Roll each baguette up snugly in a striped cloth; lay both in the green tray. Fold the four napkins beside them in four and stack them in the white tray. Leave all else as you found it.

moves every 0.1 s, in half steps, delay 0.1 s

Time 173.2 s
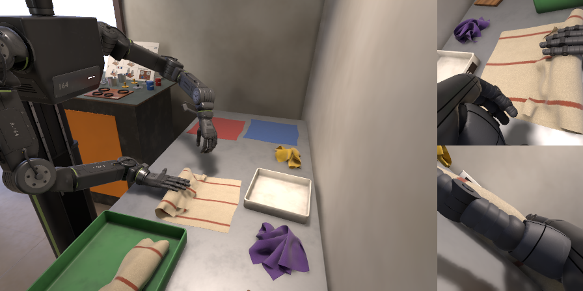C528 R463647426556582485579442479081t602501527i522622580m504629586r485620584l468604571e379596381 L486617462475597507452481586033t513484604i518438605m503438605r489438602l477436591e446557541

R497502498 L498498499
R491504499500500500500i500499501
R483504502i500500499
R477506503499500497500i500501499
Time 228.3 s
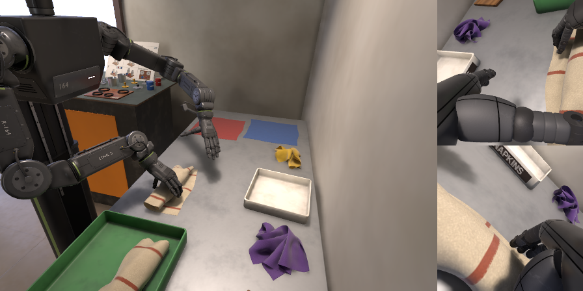C528 R458637422500600500597500474081t512489603i518588605m503589605r490591602l477587586e384591371 L486617462475597507452481586081t579517573i522379581m504373588r486380584l469399575e446557541

R500456504501498498500e468524539 Lt506499492l499498497
R499448502e421550602 Lt505498494i500501501m500499499
R496444491500498500500e404554631 Lt504498494
R492446474497498501500e416538627 Lt505497492
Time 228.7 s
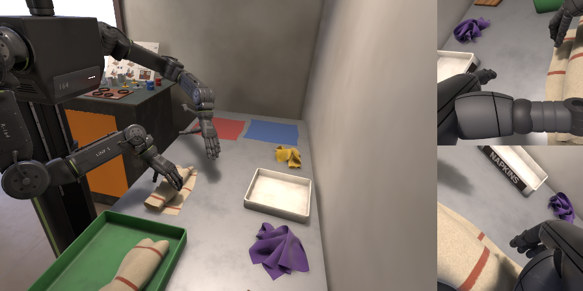C528 R459630423501600501597500475081t512489603i518588605m503590605r490591602l477587586e380595376 L486617462475596507452481586081t586516562i522381583m504371586r486380584l468399574e446557541

R490450457497492501500e441520588 Lt505497493
R492456442497486501500e461508542 Lt503498496
R493464426498480499500e476500490 Lt503498496
R493470410498474499500e486492434 Lt504498493
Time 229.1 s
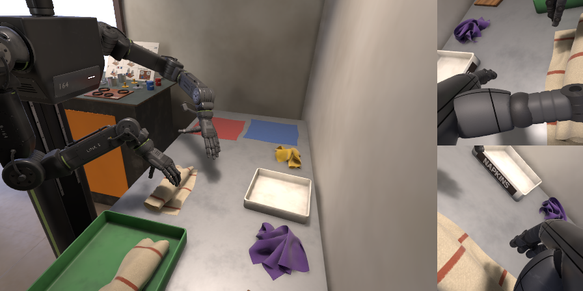C528 R458622416500600501598500481081t512489603i518588605m503590605r490591602l477587586e368600393 L486617462475597507452481586081t592513555i522381583m504371585r486380584l468399574e446557541

R492476400498468499500e490484399 Lt504497492
R492478391498464499500 Lt504498490l499498497
R493480387500462500500 Lt503499489
R492480384500462500500e487450369 Lt503498491
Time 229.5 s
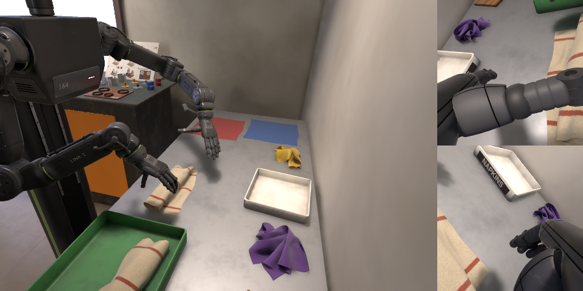C528 R457618399500600500600500499081t512489603i518588605m503590605r490591602l477587586e365597379 L486617462475597507452481586081t597507546i522381583m504371585r486380584l468398574e446557541

R493482387500462500500e487434365 Lt502498491
R491482390500464500500e484430377 Lt502498493
R493482398500468500500 Lt502498492l500497497
R493486413500472500500 Lt501498494
